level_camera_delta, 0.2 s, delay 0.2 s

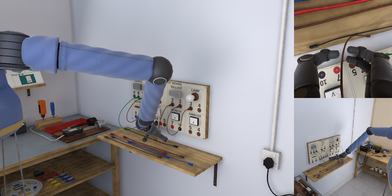R 77 692 1824, 42 55 72, -68 -34 65, 18, tips 0 -21 158, 15 20 160, -15 20 160. Base. Camera 1577, 0 24 97, 100 1 0

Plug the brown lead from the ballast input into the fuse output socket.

R500500499500500500488t500505500i500492500m500492500 B500500500
